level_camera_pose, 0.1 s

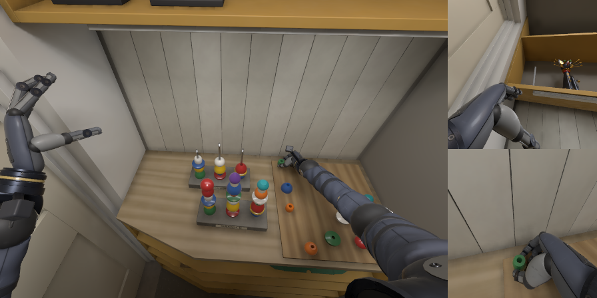R 278 755 610, -46 82 33, 58 0 82, 15, tips 15 24 124, 15 64 125, 7 43 70, -10 40 63, -21 39 56. L -293 234 327, 49 3 87, 48 82 -30, 96, tips 15 12 123, 21 -106 124, 4 -106 125, -13 -107 122, -28 -104 102. Camera 787, 0 73 68, 100 0 0
R569689402454582533558500582015t500500500i500500500m500500500r500500500l500500500 L427558332549503587548582470096t500500500i500500500m500500500r500500500l500500500

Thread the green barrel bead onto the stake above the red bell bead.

R568683402452582532556500583000t501518495i502483494m500500498r500500498l500500498
